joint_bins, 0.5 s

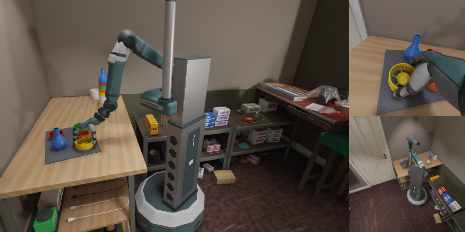R joints -74 50 119 -34 44, 177 539 841, -32 38 -87, 76 65 0, 82, tips 15 -1 124, 21 95 126, 4 96 125. Torso joints 679. Base. Camera -735 936 1403, 57 -72 -40, -76 -64 6

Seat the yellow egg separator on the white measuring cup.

148 92 130 161 128 177 129 129 128 128 128 128 128 128 128 128 128 128 128
